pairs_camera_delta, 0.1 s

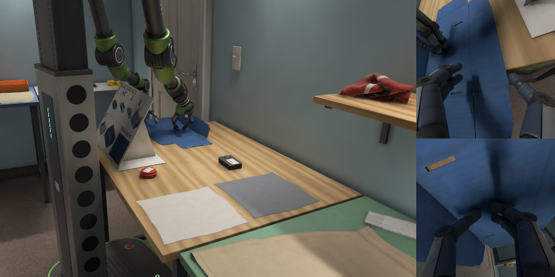R -140 -57 1792, -23 78 58, -95 -5 -31, 16, tips 0 -16 145, 12 17 146, -12 17 147. L -317 -70 1822, 48 83 -29, -88 46 -12, 83, tips 0 51 145, 12 -49 147, -12 -50 147. Base. Camera 537, 3 -95 -32

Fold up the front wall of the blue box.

R: position x=-1 y=+14 z=+2 rotation rx=-0.1 ry=+0.0 rz=+0.1 grip=+1 thumb thumb_x=+0 thumb_y=-2 thumb_z=+1 index index_x=+0 index_y=+0 index_z=+1 middle middle_x=+0 middle_y=+1 middle_z=+0 | L: position x=+7 y=+5 z=+5 rotation rx=+0.2 ry=-0.1 rz=+0.1 grip=+1 thumb thumb_x=+0 thumb_y=+0 thumb_z=+0 index index_x=+0 index_y=+0 index_z=+0 middle middle_x=+0 middle_y=+0 middle_z=+0 | base forward=+0 left=+0 turn_left=+0.0
